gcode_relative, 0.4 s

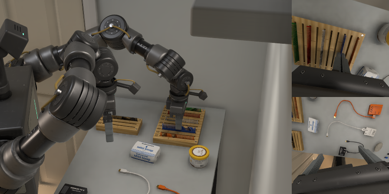R 365 -130 1139, 0 0 -100, 0 -100 0, 110. L 627 133 910, 0 1 -100, -36 -93 -1, 2. Base. Camera 348 -1279 1992, 9 83 -55, 99 -13 -3

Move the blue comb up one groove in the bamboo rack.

T2 G91 G1 X0.1 Y-0.2 Z-10.6 A0.0 B0.0 C0.0 S0.0
